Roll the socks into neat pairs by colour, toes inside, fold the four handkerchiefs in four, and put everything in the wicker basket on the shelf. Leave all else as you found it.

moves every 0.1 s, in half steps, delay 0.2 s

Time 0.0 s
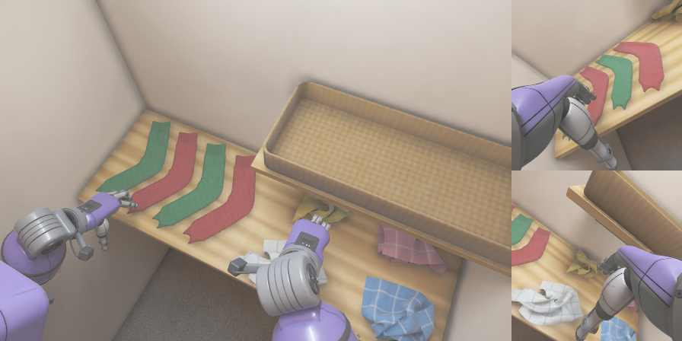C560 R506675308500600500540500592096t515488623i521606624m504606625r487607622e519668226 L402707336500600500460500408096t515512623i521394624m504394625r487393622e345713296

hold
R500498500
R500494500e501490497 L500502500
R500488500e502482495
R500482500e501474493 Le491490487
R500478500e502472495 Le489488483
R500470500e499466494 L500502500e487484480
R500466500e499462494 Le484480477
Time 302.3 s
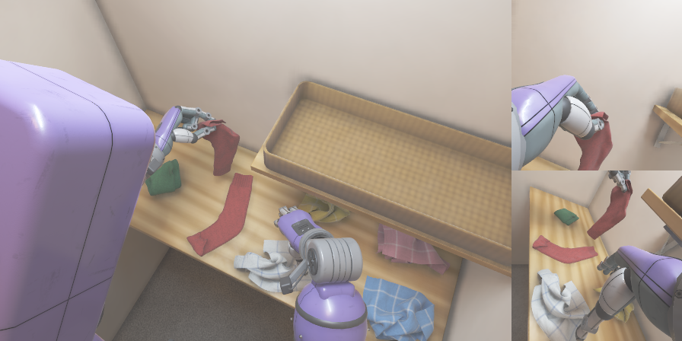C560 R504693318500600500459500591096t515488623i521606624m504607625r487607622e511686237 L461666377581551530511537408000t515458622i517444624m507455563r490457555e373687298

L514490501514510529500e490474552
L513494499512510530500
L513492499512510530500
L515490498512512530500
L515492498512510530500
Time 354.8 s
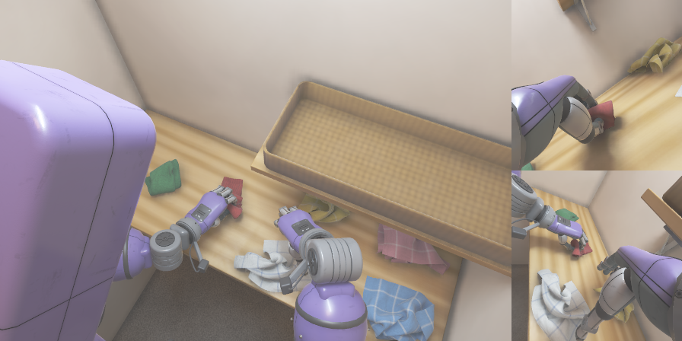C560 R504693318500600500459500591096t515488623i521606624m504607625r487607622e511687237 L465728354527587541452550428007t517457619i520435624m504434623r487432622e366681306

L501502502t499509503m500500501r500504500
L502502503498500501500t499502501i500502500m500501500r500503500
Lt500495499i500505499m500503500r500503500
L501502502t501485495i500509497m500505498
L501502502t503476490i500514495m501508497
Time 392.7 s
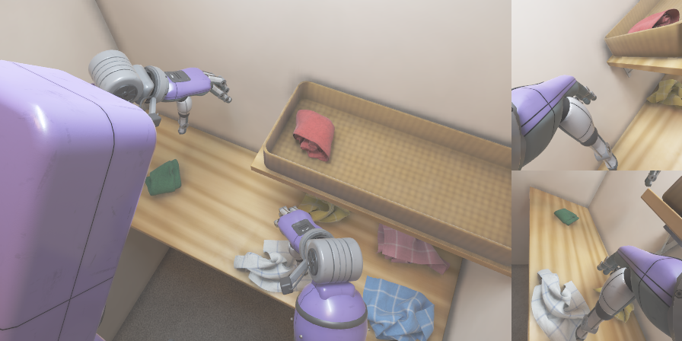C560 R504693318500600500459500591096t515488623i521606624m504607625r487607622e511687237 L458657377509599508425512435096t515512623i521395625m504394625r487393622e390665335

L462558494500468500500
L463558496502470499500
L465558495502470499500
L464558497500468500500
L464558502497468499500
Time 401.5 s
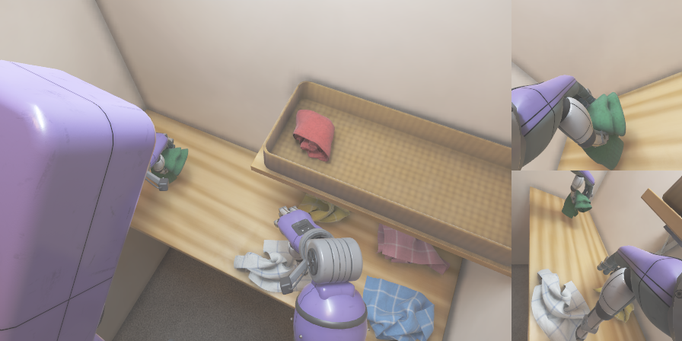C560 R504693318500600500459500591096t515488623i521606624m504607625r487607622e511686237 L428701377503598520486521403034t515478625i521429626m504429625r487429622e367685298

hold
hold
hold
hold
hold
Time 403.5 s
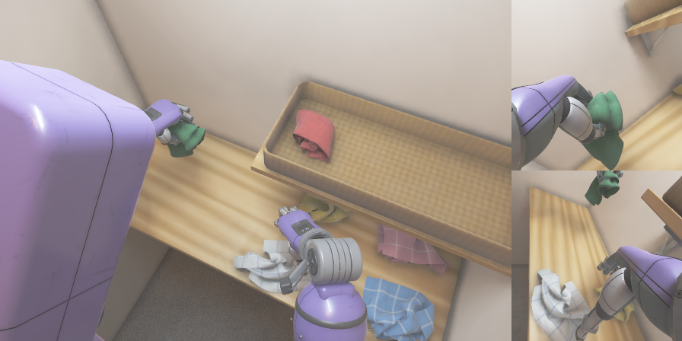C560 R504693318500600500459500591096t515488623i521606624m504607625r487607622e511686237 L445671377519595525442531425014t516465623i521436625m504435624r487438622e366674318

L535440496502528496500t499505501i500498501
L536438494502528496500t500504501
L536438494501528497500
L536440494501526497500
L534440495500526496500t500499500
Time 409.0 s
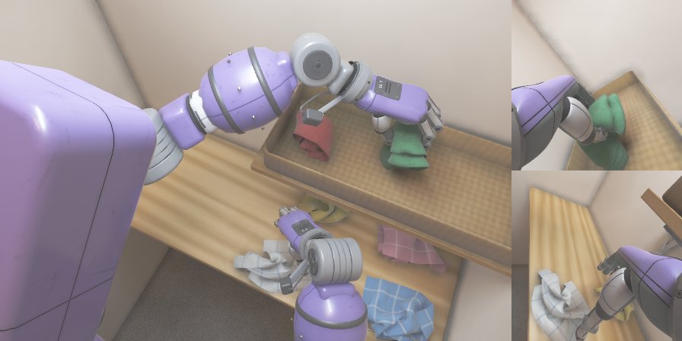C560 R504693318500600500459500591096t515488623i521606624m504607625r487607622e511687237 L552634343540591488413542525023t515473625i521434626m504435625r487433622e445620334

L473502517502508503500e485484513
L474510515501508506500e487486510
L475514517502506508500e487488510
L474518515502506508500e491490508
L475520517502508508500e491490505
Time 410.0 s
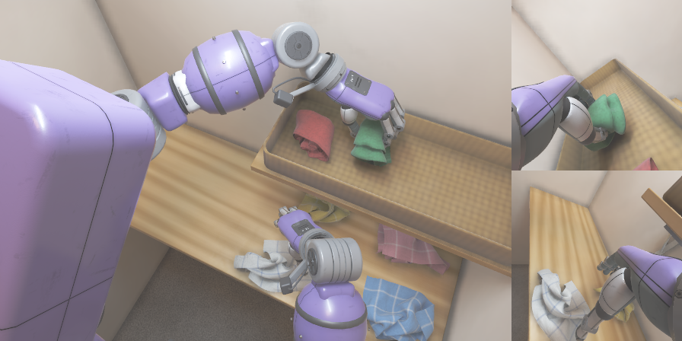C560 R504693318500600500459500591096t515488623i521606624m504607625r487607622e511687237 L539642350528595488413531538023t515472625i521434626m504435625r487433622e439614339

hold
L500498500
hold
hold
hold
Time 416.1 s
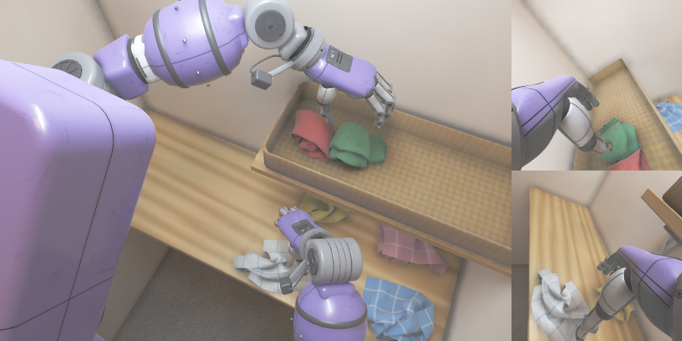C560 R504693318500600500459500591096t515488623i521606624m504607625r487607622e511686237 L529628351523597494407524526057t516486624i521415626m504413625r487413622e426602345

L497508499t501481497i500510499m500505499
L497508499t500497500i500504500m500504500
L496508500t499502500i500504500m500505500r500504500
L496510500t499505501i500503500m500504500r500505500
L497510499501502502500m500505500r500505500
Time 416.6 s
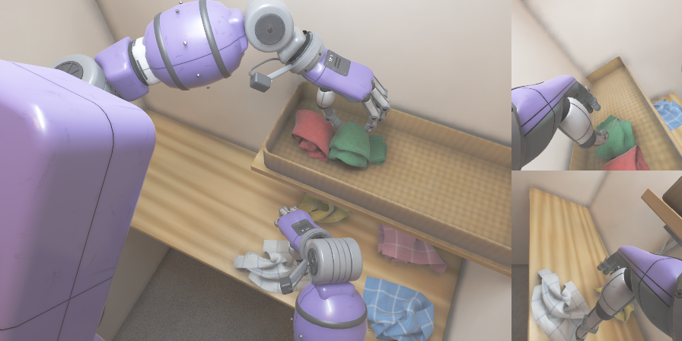C560 R504693318500600500459500591096t515488623i521606624m504607625r487607622e511686237 L528631351522597493407523527045t515480624i521422625m504419625r487420622e426603346

L498508501t500497500i500505500m500505500r500505500
L498508501t500496500m500504500r500505500
L496510500i500504500m500504500r500506500
L496510500t500497500i500504500m500504500
L496510500501502502500t500497500i500505500m500504500r500505500
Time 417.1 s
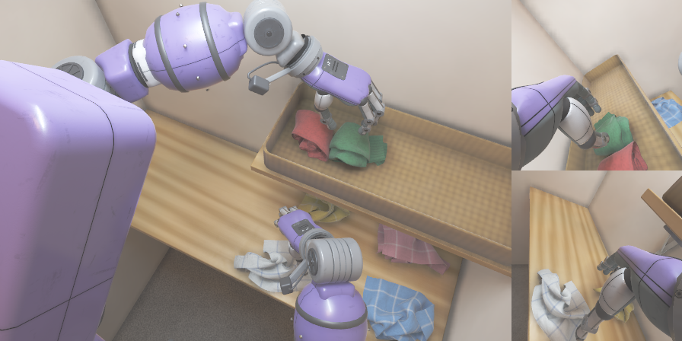C560 R504693318500600500459500591096t515488623i521606624m504607625r487607622e511686237 L527633351521597493407522528037t515479624i521428625m504426625r487427622e425604346

L497508499t500497500i500505500m500504500
L497510499t500496500i500505500m500504500r500505500
L497508499t500496500i500504500m500504500
L496508500t500496500i500505500m500504500r500506500
L496508500t500496500i500504500m500504500
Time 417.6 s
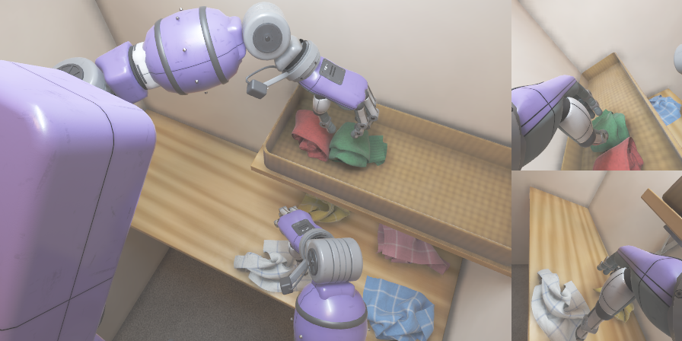C560 R504693318500600500459500591096t515488623i521606624m504607625r487607622e511686237 L526635351520598494407521529026t515475624i521435625m504432625r487434622e424605346

L498510501501502502500t500496500i500503500m500504500
L500516500t500496500m500504500
L500520500499500503500t500496500i500501500m500504500
L500524500500500504500t500494499i500504499m500501500e499502498
L500522500t501486495i500510497m500503498r500501500
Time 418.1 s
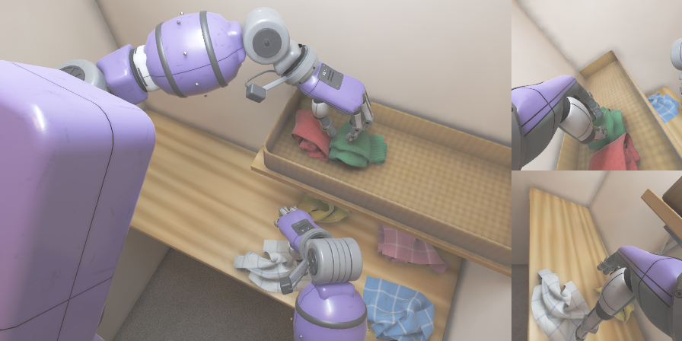C560 R504693318500600500459500591096t515488623i521606624m504607625r487607622e511686237 L526638351520598494407520530015t515469624i521439625m504438625r487439622e424607347

L502522499502500503500t500499500i500501500m499500500
L502524499t500495498i500502499m500502499r500505500
L508514498t501491497i500504498m500504499
L513506495t500504501i500498500m500499500r500501500
L518502492t500499500i500501500m500500501r500502500
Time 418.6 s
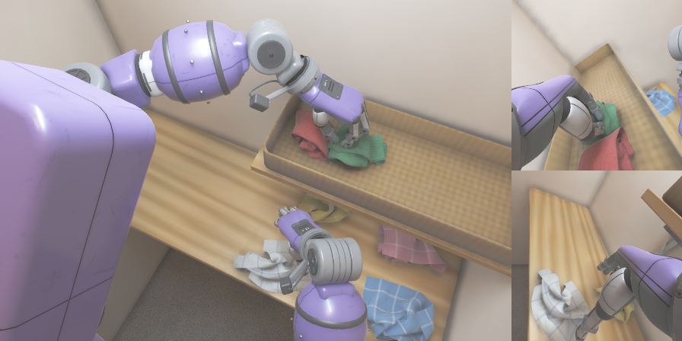C560 R504693318500600500459500591096t515488623i521606624m504607625r487607622e511687237 L526644351517598495406518530001t516459622i521446623m504441624r487443622e425609346

L518502492t501493498i499505499m500501500
L519502494t499505502i500496502m500500501r500497500
L518500495t500502501i500497501r500501500
Lt500497500i500501500m500501500r500502500
L503500498t501495499
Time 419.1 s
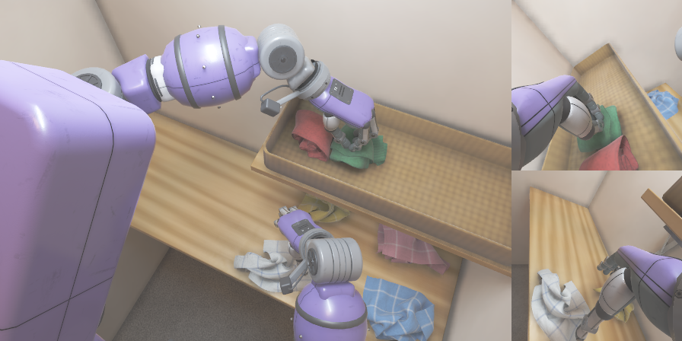C560 R504693318500600500459500591096t515488623i521606624m504607625r487607622e511686237 L531645350517598495406518530004t515461623i521443625m504441625r487442622e430609344

Lt500498500i500502500m500501500
Lr500502500
Lt500502501
Lt500503501i500499500
L502504499
L502508499r500501500
L503510498
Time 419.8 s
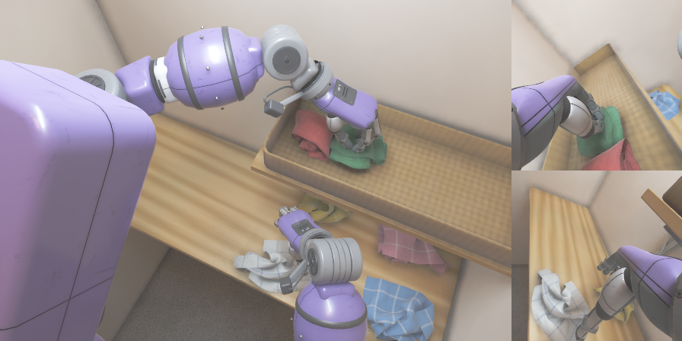C560 R504693318500600500459500591096t515488623i521606624m504607625r487607622e511686237 L531645349517598495406518530002t516460624i521445625m504442625r487447622e430609344

L504510500t500501500
L508508498
L511504496
L515500494
L517500493
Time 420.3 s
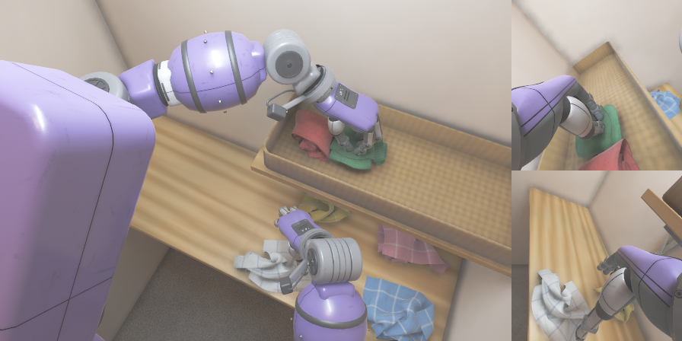C560 R504693318500600500459500591096t515488623i521606624m504607625r487607622e511686237 L532647349517598495406518530003t515461624i521444625m504442625r487448622e431610344

L518502495t500501500
L517502493
L515502494
L515500494
hold
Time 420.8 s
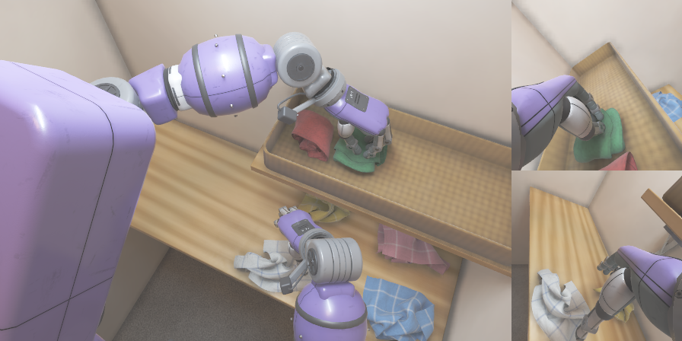C560 R504693318500600500459500591096t515488623i521606624m504607625r487607622e511686237 L537647347517598495406518530004t515462624i521444625m504442625r487448622e436610341

hold
hold
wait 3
L506502499
L510502497
L513502495
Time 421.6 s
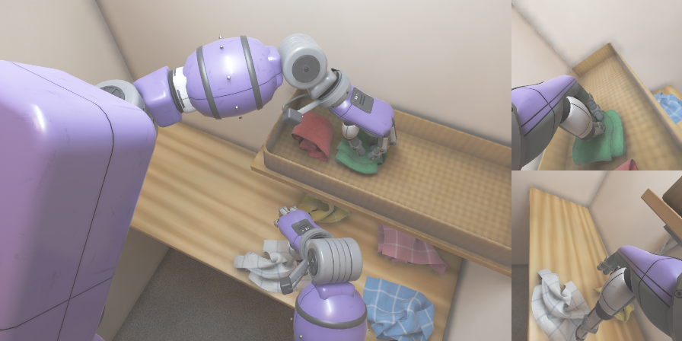C560 R504693318500600500459500591096t515488623i521606624m504607625r487607622e511686237 L538647347517598495406518530004t515463624i521444625m504442625r487448622e438610339

L511502496
L508502498
hold
hold
hold
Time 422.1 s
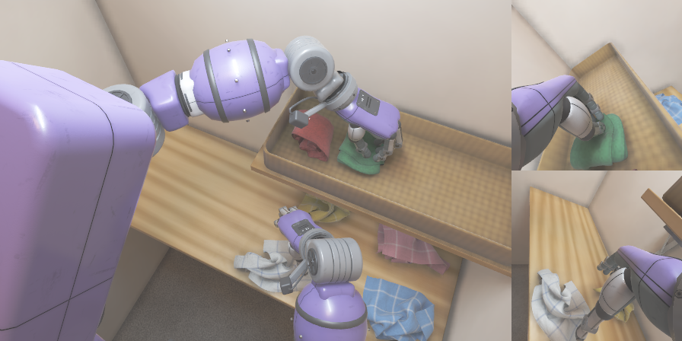C560 R504693318500600500459500591096t515488623i521606624m504607625r487607622e511686237 L540647346517598495406518530004t515463624i521444625m504442625r487448622e440611338

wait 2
L500488500r500499500
L500474500t500502501i500497501m500498501r500496500
L502466499t500505501i500495501m500496501r500491500
L500468500r500491500e502476496
L488464502499498498500t500506500i500494500m500495500r500491500e483474510
L473458506500494496500t500502500i500499500m500499500r500497500
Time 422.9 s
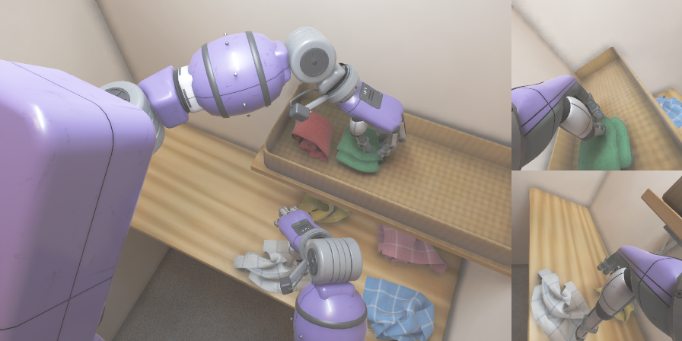C560 R504693318500600500459500591096t515488623i521606624m504607625r487607622e511687237 L540642346517598495406518530011t515466625i521440626m504439626r487441622e441607337

L464456506499494494500t500506500i500494500m500495500r500494500
L464458506497494495500t500502500i500498500m500499500r500498500
L467456507497494495500t500507500i500493500m500493500r500493500
L469456506499494494500
L480474505
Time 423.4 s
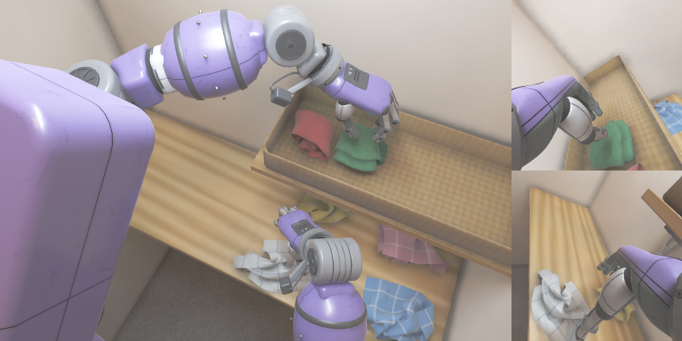C560 R504693318500600500459500591096t515488623i521606624m504607625r487607622e511687237 L533630348521598495406522525022t515472624i521434626m504435626r487434622e430602343

L492490502499498498500
L500500500
hold
hold
hold
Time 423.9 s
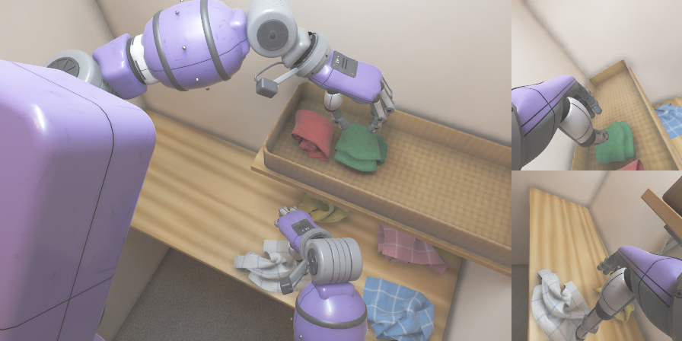C560 R504693318500600500459500591096t515488623i521606624m504607625r487607622e511687237 L530627348523597495406524523031t515476624i521430626m504430626r487430622e426600345

hold
Le505518502
Le510540501
Le516554500
Le519556496
Le523554492
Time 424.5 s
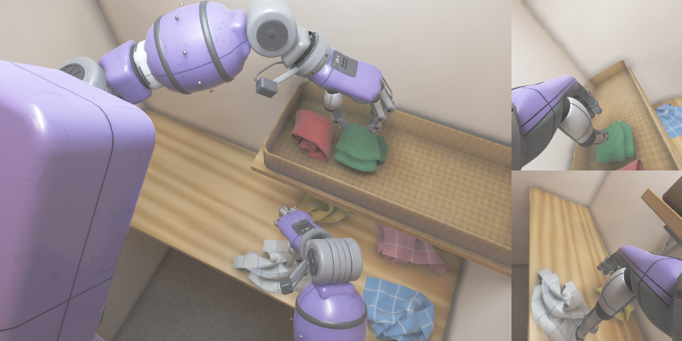C560 R504693318500600500459500591096t515488623i521606624m504607625r487607622e511686237 L530627348524597494406524523031t515476624i521430626m504430626r487430622e428607345

Le525552488
Le530550483
Le532552480
Le536546475
Le536540470
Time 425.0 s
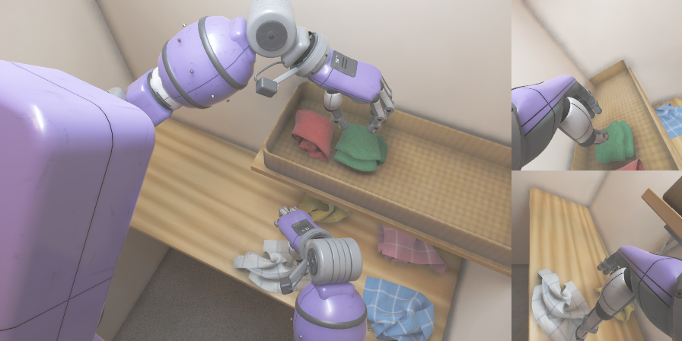C560 R504693318500600500459500591096t515488623i521606624m504607625r487607622e511686237 L530627348523597494406524522031t515476624i521430626m504430626r487430622e433618343

Le539536467
Le539530464
Le542526460
Le543520458
Le540514457
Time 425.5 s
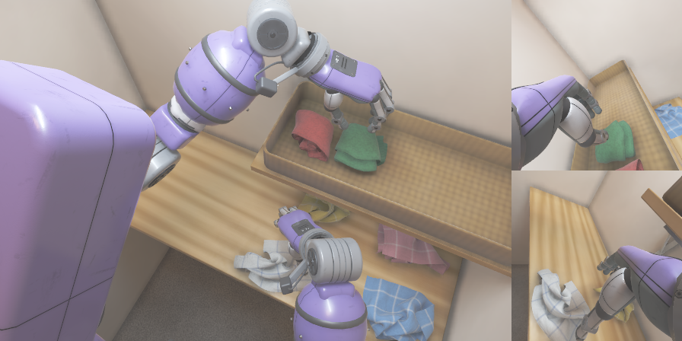C560 R504693318500600500459500591096t515488623i521606624m504607625r487607622e511686237 L530627348524597494406524523031t515476624i521430626m504430626r487430622e444629333

hold
Le514502485
hold
hold
hold
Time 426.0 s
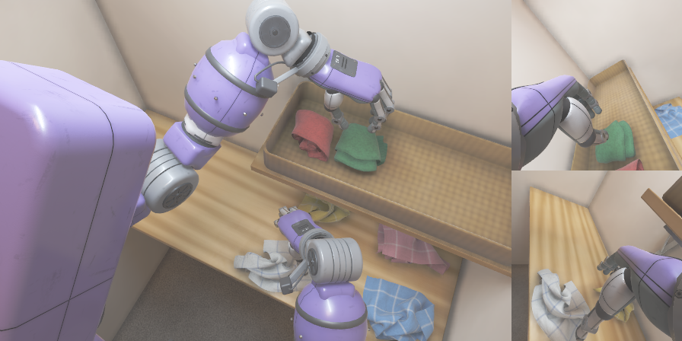C560 R504693318500600500459500591096t515488623i521606624m504607625r487607622e511687237 L530627348524597494406524523031t515476624i521430626m504430626r487430622e450631327

R507506496504494502500r500498500 L473502513500496500500t500501500i500499500m500499500r500499500e476516518
R512514493506490506500t500508502i500496501m500497500r500495500 L446504526499490498500t500502500i500498500e452532537
R514518492507488508500t500502501i500498501m500498500r500498500 L431504532499488498500m500499500r500498500e436536545
R516518491508488507500t500504501i500495501m500495500r500495500 L430504530499490498500t500502500m500499500e432528546
R518518492508488507500t500502500i500496500m500495500 L432504529499490498500i500499500m500498500e426522544
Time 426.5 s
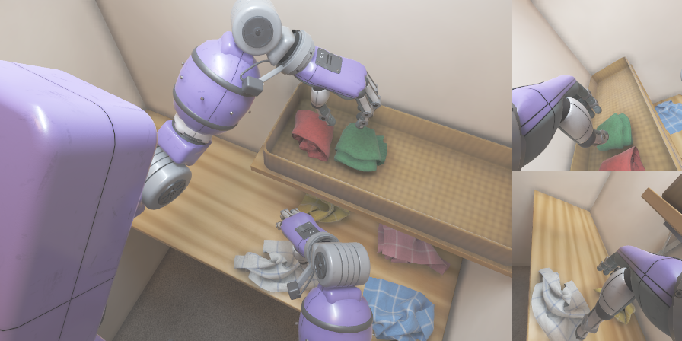C560 R505695317497600502455496589096t515491624i521604625m504605625r488603622e511686235 L524627351524597495405525518033t515477624i521429626m504429626r487429622e445634330

R518518492508486507500t500508502i500495502m500498501r500495500 L432504529499490498500t500502500i500498500r500499500e422518542
R517518493508486507500t500524502i500488502m500494500r500497500 L430504530499488498500m500498500r500499500e420512541
R516518491508488507500t500503500i500496500r500496500 L430506530499488498500t500502500i500498500r500498500e416508538
R516516491507488508500i500499499m500496500r500496500 L432504529499490498500m500499500e416502534
R517516493508488507500t500492498i500503498m500495500r500495500 L432504529499490498500t500502500i500498500m500498500r500498500e424504524
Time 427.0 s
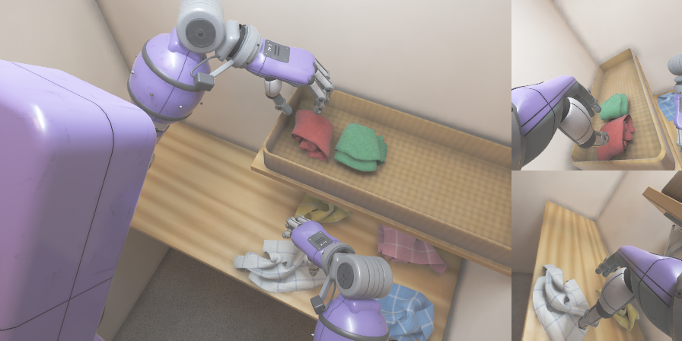C560 R509699316490599509446487583075t515506627i521594627m504599626r488598622e512686230 L506628359526596498404526509037t515479624i521427626m504427626r487427622e426640341

R517518493508488507500t500499499i500498499 L433504531500488500500e435510516
R516518491508488507500i500496500m500495500r500495500 L432506529499488498500
R516518491508488507500t500503500i500496500m500496500r500497500 L436514525499490498500
R518518492508486507500t500506501i500495501m500498500r500495500 L437522519498490497500
R517518493507486508500t501522499i500487500m500494499r500497500 L440528516500490496500
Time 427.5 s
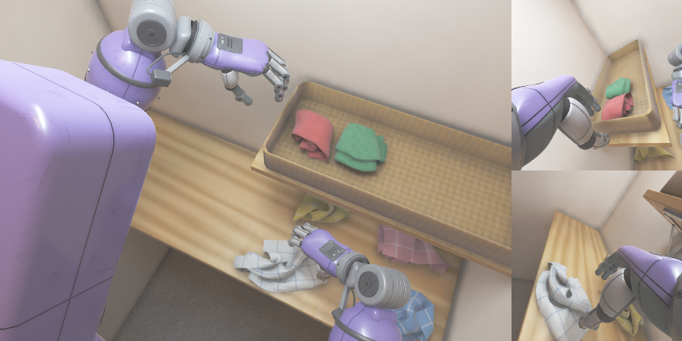C560 R513704314483597515438477575075t515501625i521592625m504592625r488591622e513686227 L489630367528596501404528499041t515481624i521425626m504425626r487425622e408643347

R517516493507488508500t500502500i500496500m500496500r500496500 L440528516500490496500
R517516493507488505500t500499499i500498499m500495500r500497500 L440528516500492496500
R517516493507488505500t499501499i500497499m500496500r500495500 L440528516500492496500
R517518493508488507500t500514498i500491499m500495499 L440528516501490497500
R516518491508488507500t500502500i500496500m500496500r500496500 L442530515501490497500
